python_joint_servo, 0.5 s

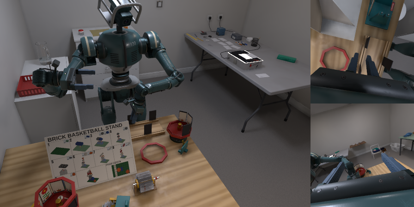R joints 58 38 -6 75 -63 88 -44, 542 -254 1313, 21 97 -7, 97 -22 -5, 110. L joints 62 14 -73 91 -112 84 -20, 438 -43 947, -1 -27 -96, -100 1 1, 24. Torso joints 474. Base. Camera 1436 -318 1789, -76 32 -57, 36 93 3
right.servo_j([1.013, 0.671, -0.105, 1.312, -1.095, 1.538, -0.775])
right.gripper.move(0.110)
left.servo_j([1.074, 0.250, -1.266, 1.583, -1.950, 1.473, -0.357])
left.gripper.move(0.024)
torso.move(0.474)
base.move(0.000, 0.000, 0.000)

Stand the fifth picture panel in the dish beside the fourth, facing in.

left.servo_j([1.002, 0.095, -1.343, 1.448, -2.054, 1.397, -0.331])
